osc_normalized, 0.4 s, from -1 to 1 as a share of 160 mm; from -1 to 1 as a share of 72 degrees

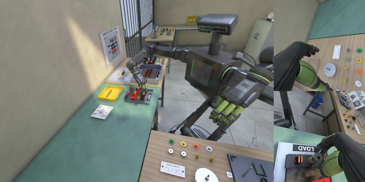R 420 -232 931, 2 0 -100, -40 92 -1, 22, tips 15 30 123, 24 66 126, 5 67 125, -10 43 56, -22 41 51. L 337 372 1171, 0 0 -100, -100 0 0, 96, tips 15 12 123, 21 -106 124, 4 -106 125, -13 -107 122, -28 -104 102. Base. Camera 737 584 1537, -25 -78 -58, -93 36 -8

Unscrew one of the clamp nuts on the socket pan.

[0.009, 0.005, -0.001, 0.000, -0.003, 0.621, 0.86, 0.000, 0.000, 0.000, 0.000, 0.000, 0.000, 0.000, 0.000, 0.000, 0.000, 0.000, 0.000, 0.000, 0.000, 0.000, 0.000, 0.003, -0.001, 0.000, 0.000, 0.000, -1.00, 0.000, 0.000, 0.000, 0.000, 0.000, 0.000, 0.000, 0.000, 0.000, 0.000, 0.000, 0.000, 0.000, 0.000, 0.000, 0.000, 0.000, 0.000]
